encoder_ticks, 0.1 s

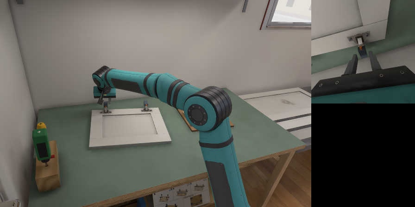R joints -21 22 82 -20 55 45, 920 254 889, 45 -13 -88, 28 96 0, 34. Base. Camera -115 524 1512, 75 -43 -50, -45 -89 8
1815,2295,2978,1818,2673,2564,34,0,0,2048

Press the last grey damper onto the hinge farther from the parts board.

1802,2254,2974,1824,2721,2560,34,0,0,2048
